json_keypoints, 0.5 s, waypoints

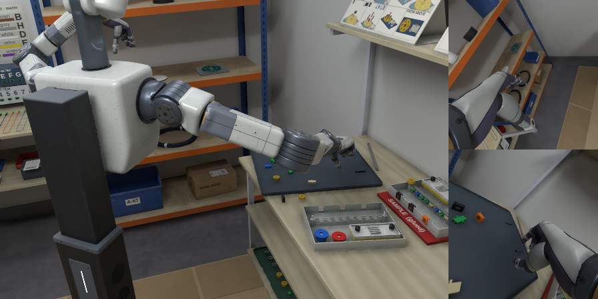R 579 -586 83, 37 -18 -91, 91 -11 39, 24, tips 15 20 125, 15 74 126, 6 44 74, -10 40 66, -21 39 59. L 551 297 464, 0 0 -100, -100 0 0, 96, tips 15 12 123, 21 -106 124, 4 -106 125, -13 -107 122, -28 -104 102. Base. Camera -817 -796 814, 81 40 -44, 41 -91 -6
{"right": {"points": [535.0, -565.1, 192.5, 559.1, -584.0, 74.3, 599.4, -588.8, 91.5], "thumb": [15.2, 19.5, 124.8], "index": [15.3, 73.7, 125.7], "middle": [6.3, 43.6, 74.1], "ring": [-9.8, 40.3, 66.0], "little": [-20.9, 39.5, 59.1]}, "left": {"points": [551.0, 296.5, 584.2, 492.8, 296.5, 464.3, 608.8, 296.5, 464.2], "thumb": [15.1, 12.0, 123.1], "index": [21.1, -105.7, 124.2], "middle": [4.0, -106.2, 125.3], "ring": [-12.5, -106.9, 121.5], "little": [-28.1, -104.4, 102.2]}, "base": [0.0, 0.0, 0.000]}

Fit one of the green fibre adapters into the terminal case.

{"right": {"points": [559.0, -403.6, 223.2, 537.5, -400.1, 103.2, 580.7, -407.7, 103.3], "thumb": [15.3, 19.4, 124.8], "index": [15.3, 73.7, 125.6], "middle": [6.3, 43.5, 74.0], "ring": [-9.9, 40.3, 66.7], "little": [-20.6, 39.5, 59.1]}, "left": {"points": [550.9, 296.7, 584.1, 492.8, 296.6, 464.2, 608.8, 296.7, 464.0]}}
